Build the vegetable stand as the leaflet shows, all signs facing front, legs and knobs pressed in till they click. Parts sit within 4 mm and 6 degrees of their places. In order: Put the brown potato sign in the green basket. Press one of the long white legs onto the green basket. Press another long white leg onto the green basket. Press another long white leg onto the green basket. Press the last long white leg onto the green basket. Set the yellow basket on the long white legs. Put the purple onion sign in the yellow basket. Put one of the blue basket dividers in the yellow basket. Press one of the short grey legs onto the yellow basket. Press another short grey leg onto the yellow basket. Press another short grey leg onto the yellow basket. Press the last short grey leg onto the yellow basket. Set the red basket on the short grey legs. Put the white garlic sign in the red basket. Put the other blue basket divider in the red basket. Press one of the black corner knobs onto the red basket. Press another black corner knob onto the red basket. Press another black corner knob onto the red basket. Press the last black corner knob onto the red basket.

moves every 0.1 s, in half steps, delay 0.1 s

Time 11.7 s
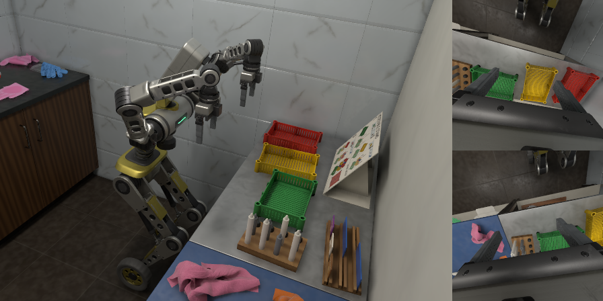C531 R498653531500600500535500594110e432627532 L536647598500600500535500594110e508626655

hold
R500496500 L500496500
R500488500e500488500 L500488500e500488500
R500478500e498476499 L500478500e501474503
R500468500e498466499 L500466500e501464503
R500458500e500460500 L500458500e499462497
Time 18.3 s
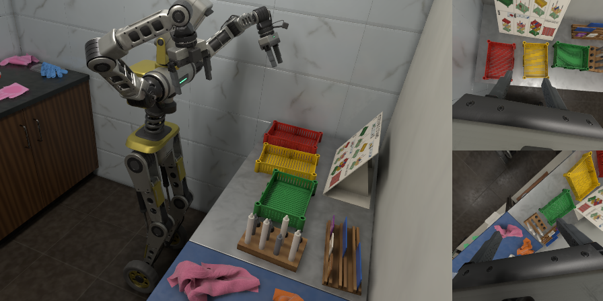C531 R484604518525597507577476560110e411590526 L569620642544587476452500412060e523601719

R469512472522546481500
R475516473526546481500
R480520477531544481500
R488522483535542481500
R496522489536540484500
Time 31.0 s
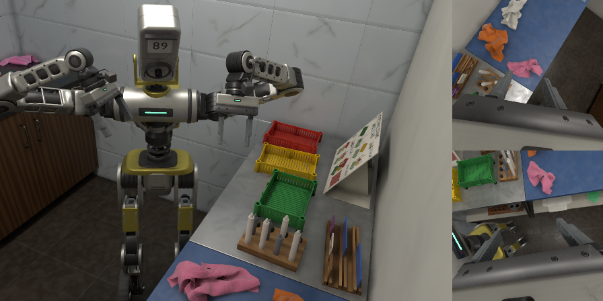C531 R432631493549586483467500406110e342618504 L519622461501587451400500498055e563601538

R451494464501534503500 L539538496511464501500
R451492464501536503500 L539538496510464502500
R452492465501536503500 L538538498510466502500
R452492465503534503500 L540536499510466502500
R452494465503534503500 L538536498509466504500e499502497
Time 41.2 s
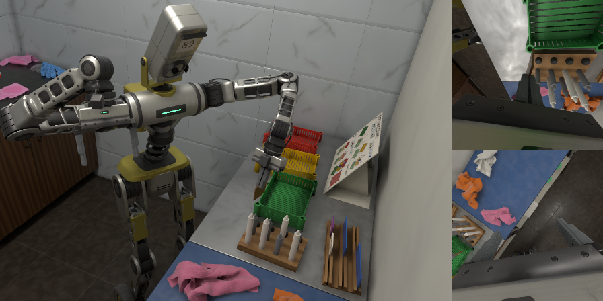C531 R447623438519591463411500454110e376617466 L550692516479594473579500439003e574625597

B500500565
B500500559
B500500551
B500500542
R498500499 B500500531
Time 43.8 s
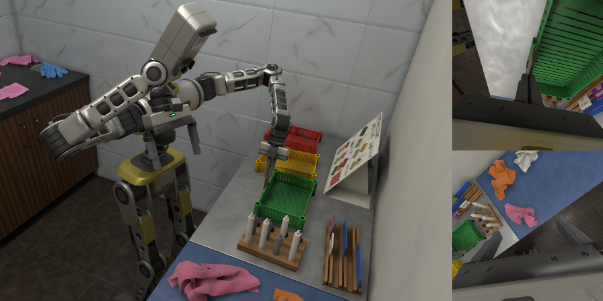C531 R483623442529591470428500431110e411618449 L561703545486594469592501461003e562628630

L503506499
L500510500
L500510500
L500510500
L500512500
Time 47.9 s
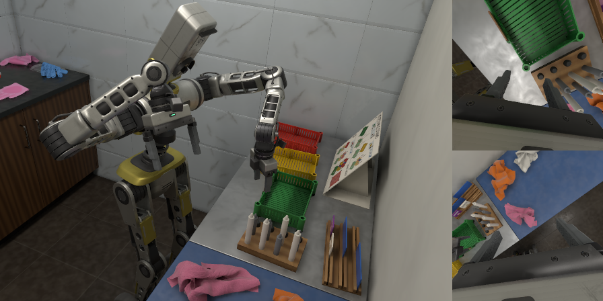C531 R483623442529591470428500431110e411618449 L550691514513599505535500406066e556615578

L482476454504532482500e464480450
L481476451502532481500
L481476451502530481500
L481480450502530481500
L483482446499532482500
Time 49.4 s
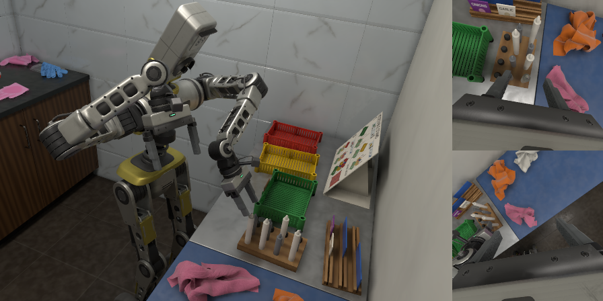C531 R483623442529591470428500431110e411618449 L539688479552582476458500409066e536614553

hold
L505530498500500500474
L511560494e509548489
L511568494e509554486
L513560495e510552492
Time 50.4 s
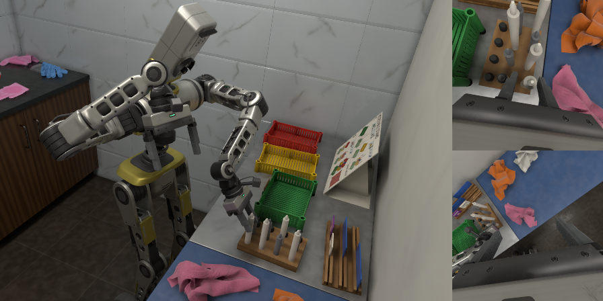C531 R483623442529591470428500431110e411618449 L542706477552582476459500409040e538629550

L502500501500500500460
hold
hold
hold
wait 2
L500472500
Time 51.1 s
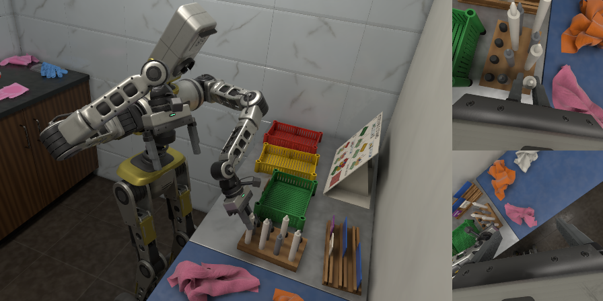C531 R483623442529591470428500431110e411618449 L542706477552582476459500409019e538629550

L497442503
L484428517
L473428538
L484442563
L504460581e533448557
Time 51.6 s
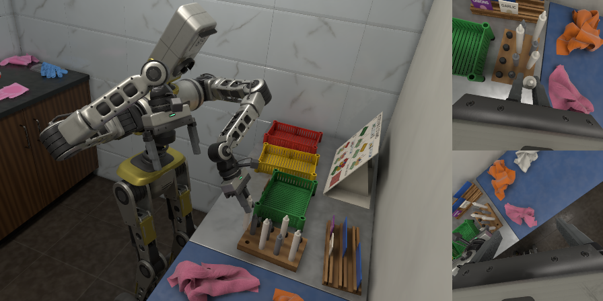C531 R483623442529591470428500431110e411618449 L538689485553582476458500409019e542617557

L530474589502500501500
L548482588
L556488588
L560490585500502500500
L561492583500508500500e535486600
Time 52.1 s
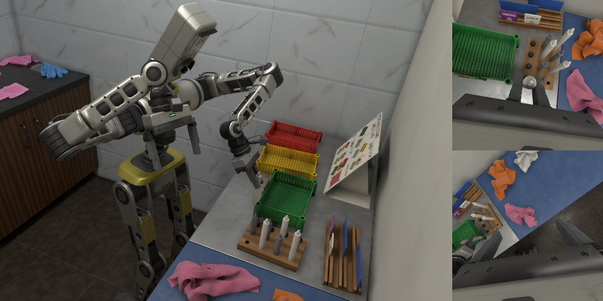C531 R483624442529591470428500431110e411618449 L549684507552582476458500409019e552610575

L564492580503512499500
L565492578502516501500
L566494577500516500500
L567492575500516500500
L569492571500516500500
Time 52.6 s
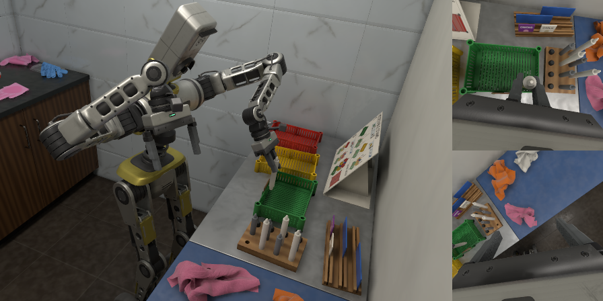C531 R483623442529591470428500431110e411618449 L568681531548582468445500417019e560611614

L574494569500512500500e495540612
L579496567501508498500e489542596
L584496561e486538577
L588494552e488542559
L593496543
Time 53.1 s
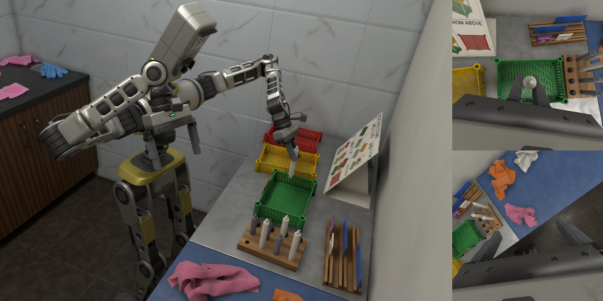C531 R483623442529591470428500431110e411618449 L590680549546582465439500421019e558622638

L596500535
L599502530
L593510527500500500500
L562530518
L530546507
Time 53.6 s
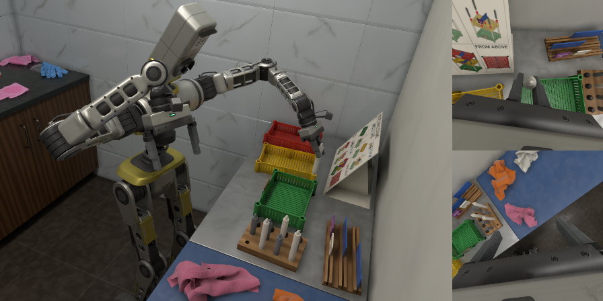C531 R483623442529591470428500431110e411618449 L613681556545582465439500420019e558626640

L510532502
L502510501
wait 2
L500502500
L500506500
L497510501
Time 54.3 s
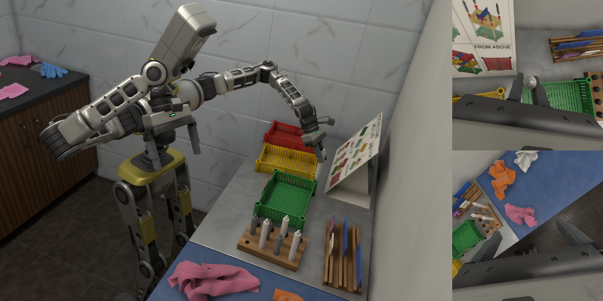C531 R483623442529591470428500431110e411618449 L616687557546582465439500420019e559628639

L497510501
L500510500
L500512500
L500512500
L500510500
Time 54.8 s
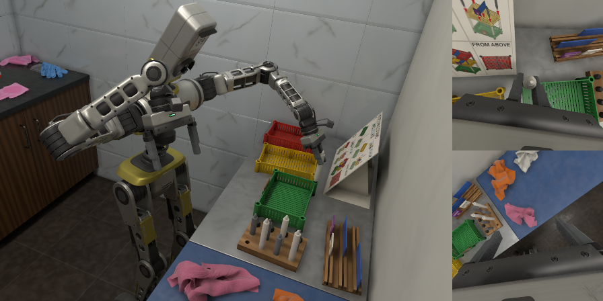C531 R483623442529591470428500431110e411618449 L615690557546582465439500420019e559629639

L500510500
L500512500
L498512499
L500510500
L500510500
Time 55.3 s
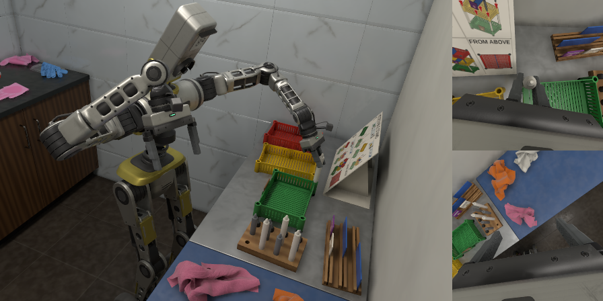C531 R483623442529591470428500431110e411618449 L615693557546582465439500420019e559630639

L500512500
L500512500
L499516502
L500520500
L500526500
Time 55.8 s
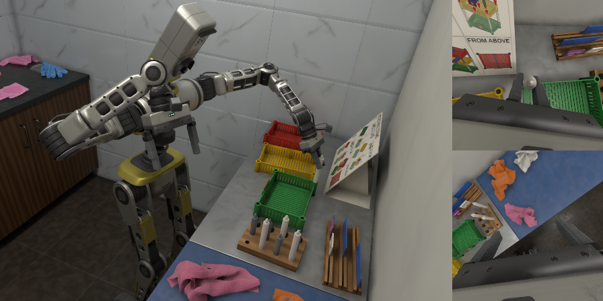C531 R483623442529591470428500431110e411618449 L615695557546581465439500421019e559631639

L500530500
L499534502
L499538502
L503504499499500502500
L500504500503500503500
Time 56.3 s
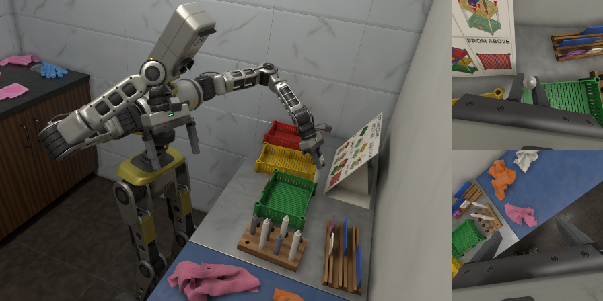C531 R483623442530591470428500431110e411618449 L616695557547580464439500420019e559631639

hold
hold
hold
L500504500
L500500500500500500500
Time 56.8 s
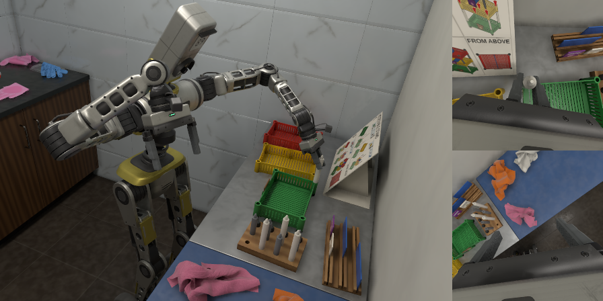C531 R483623442529591470428500431110e411618449 L616695557547581465439500420019e559631639

hold
hold
hold
L501500498500500500521
hold
hold
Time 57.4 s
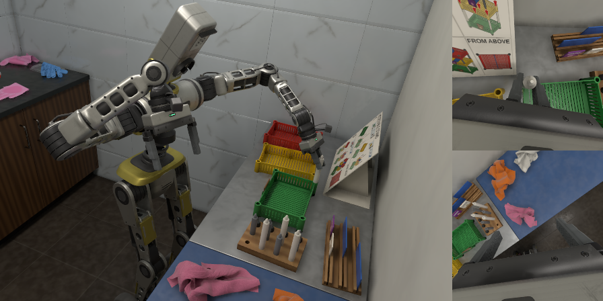C531 R483623442529591470428500431110e411618449 L616695557547581464439500420040e559631639

hold
hold
L499482502503500503500
L497456501
L500434491
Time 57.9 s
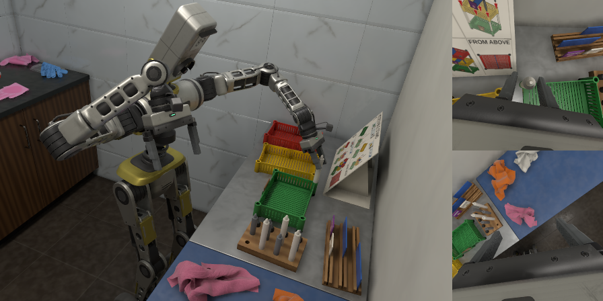C531 R483623442529591470428500431110e411618449 L616690557546582465439500420040e559630639

L503424475500500500526
L489438451
L465466427e513470449
L450486417e514472440
L441494418e512478440
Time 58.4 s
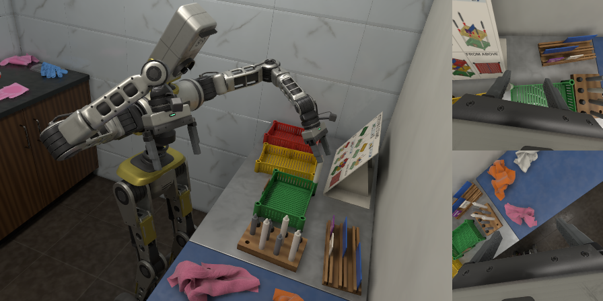C531 R483623442529591470428500431110e411618449 L610677542546582465439500420066e561623629

L435500422e510482441
L432502423e507482437
L430502424e504484434
L431502424499504502500e501486430
L431504424e498488428
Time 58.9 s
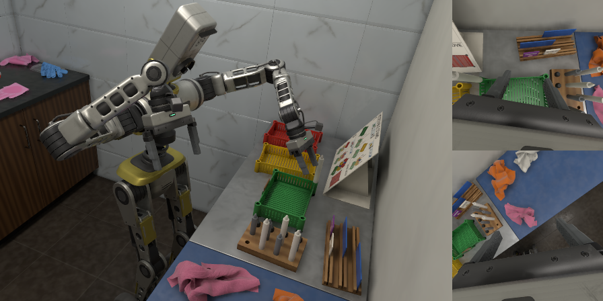C531 R483623442529591470428500431110e411618449 L591677520545582465439500421066e563618610

L431504424500504500500e493488424
L431504424500504500500
L431502424
L431504424499502502500
L431504424
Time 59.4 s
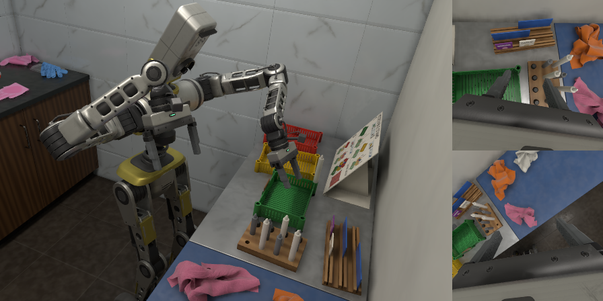C531 R483623442529591470428500431110e411618449 L572678499544582464437500423066e560616588

L432506423e467498414
L434508423
L437510422
L438516423
L455532444
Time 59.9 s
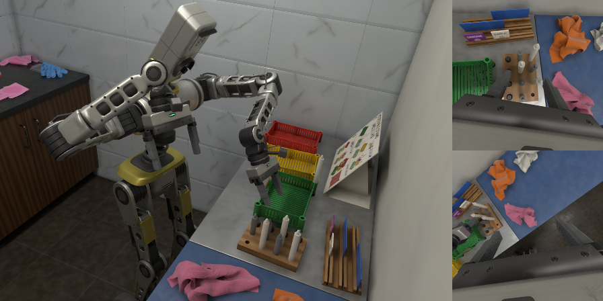C531 R483623442529591470428500431110e411618449 L556680480544582464437500423066e552618569

L476550471
L492540490
L498518499
hold
hold
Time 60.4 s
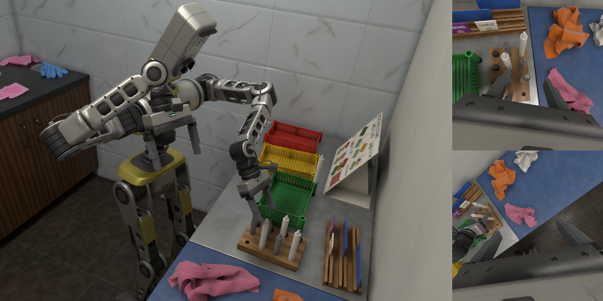C531 R483623442529591470428500431110e411618449 L551689474544582463436499423066e547624560

L506530496501502498474e495510491
L511558490
L511566490501500498500
L510558492
L509544495
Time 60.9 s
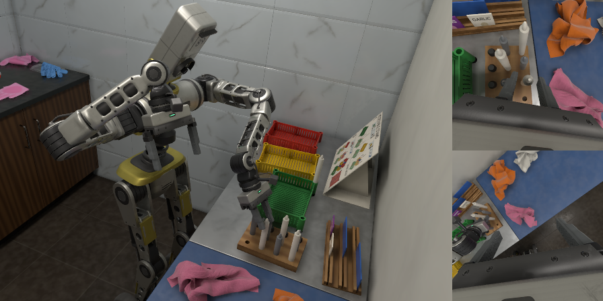C531 R483623442529591470428500431110e411618449 L553702472545582464436501423040e546631557

L506530496
L503516497
hold
hold
L500498500500500500460
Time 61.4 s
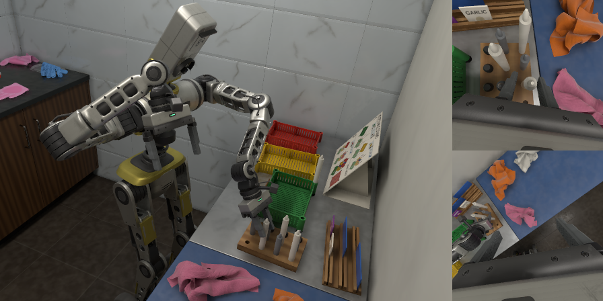C531 R483623442529591470428500431110e411618449 L554706471545582464436501423040e546634556

hold
L500500500
hold
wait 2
L500472500
L499444502
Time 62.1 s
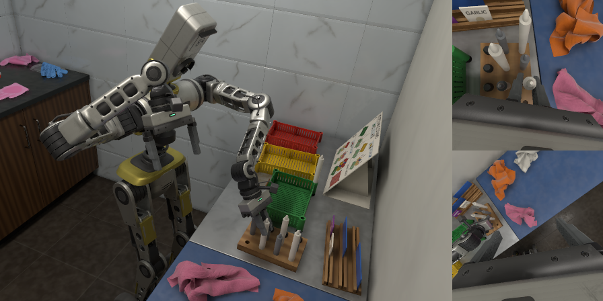C531 R483623442529591470428500431110e411618449 L554706471545582464436501423019e546634556

L503422508e508450521
L507410514e508442526
L511402523499500502500e513442534
L515406529
L535420538500498500500
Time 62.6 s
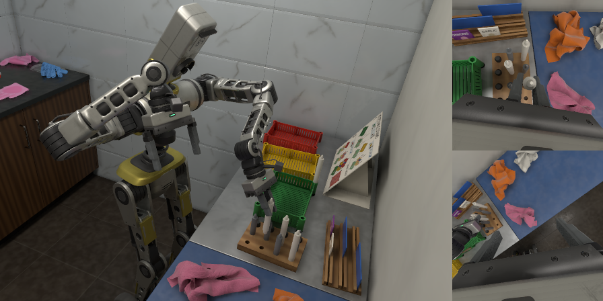C531 R483624442529591470428500431110e411618449 L556682475544582463436500423019e549618565

L553442547
L570476548500496500500
L583510549e531504552
L586528548500496500500
L586530548500496500500
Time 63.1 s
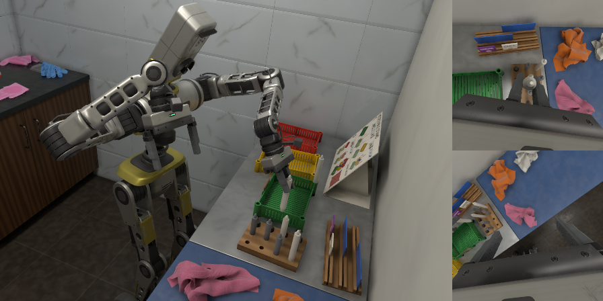C531 R483623442529591470428500431110e411618449 L573674488545582464438500422019e557617580

L585532550
L579532548
L552544531
L522554515e507522503
L505538504
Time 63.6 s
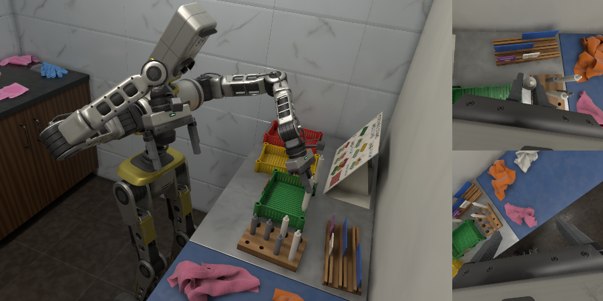C531 R483623442529591470428500431110e411618449 L591683499545582465439500421019e562623589

hold
hold
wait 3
L501502498
L501506498
L498512499
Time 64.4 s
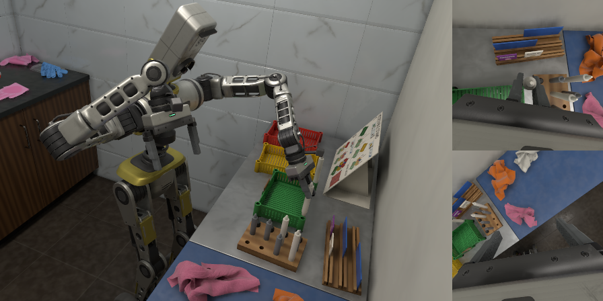C531 R483623442529591470428500431110e411618449 L592688499546582465439500421019e562625588

L500512500
L500512500
L500512500
L500510500
L500510500
